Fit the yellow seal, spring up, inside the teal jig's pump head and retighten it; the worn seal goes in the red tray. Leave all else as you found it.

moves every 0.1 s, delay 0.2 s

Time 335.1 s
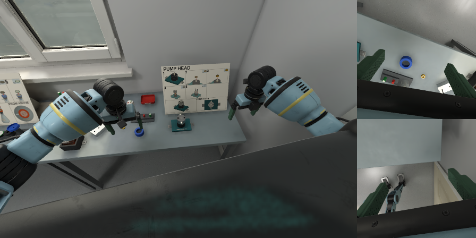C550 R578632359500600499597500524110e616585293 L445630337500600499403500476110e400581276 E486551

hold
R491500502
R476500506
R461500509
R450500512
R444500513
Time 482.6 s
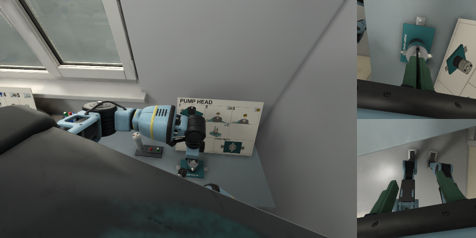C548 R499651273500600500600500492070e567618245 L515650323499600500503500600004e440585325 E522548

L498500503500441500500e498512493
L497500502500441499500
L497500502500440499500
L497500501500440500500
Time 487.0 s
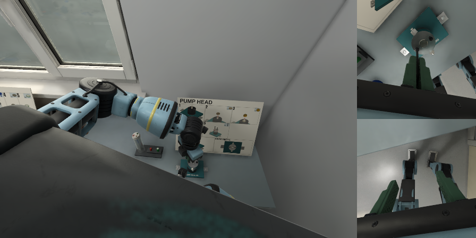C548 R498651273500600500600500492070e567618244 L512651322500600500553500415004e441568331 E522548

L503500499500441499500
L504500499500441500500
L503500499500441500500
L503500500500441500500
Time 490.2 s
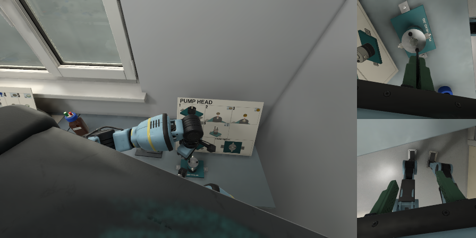C548 R499651273500600500600500492070e568618245 L513652325500600500429500429004e438602313 E522548

L504501499500560501500e503483513
L504502498500560500500e503483512
L504502498499560500500e502485510
L503502497499560500500e503486509
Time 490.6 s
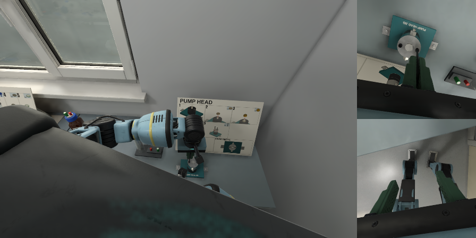C548 R498651273500600500600500492070e567618245 L514652325499600500400499510004e438594319 E522548

L503502496500560500500
L502502496500560500500
L501502495499560500500
L501502495499560500500
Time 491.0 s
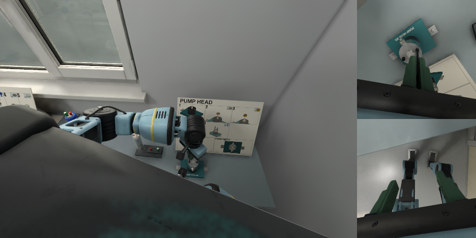C548 R499651273500600500600500492070e568618245 L515652324499600501455499589004e440586324 E522548

L500502495499560500500
L499502495499560500500e502485507
L498501496499560500500
L497501497499560500500
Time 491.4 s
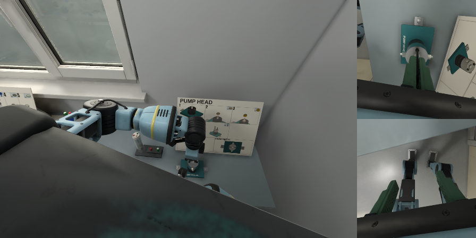C548 R499651273500600500600500492070e567618245 L515652323499600500531500595004e441582326 E522548

L497501497500560501500
L497501498500560501500
L497501499500560501500
L496501500499560501500
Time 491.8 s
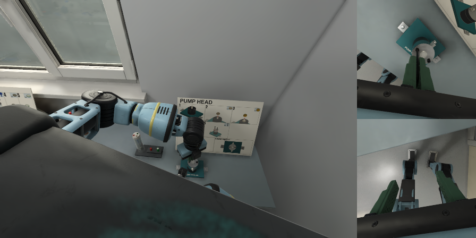C548 R499651273500600500600500492070e567618245 L515652322500600500593500536004e441576329 E522548

L497501501500560500500e502486505
L497501501500560500500
L498501502500555501500
L499498501500533501500
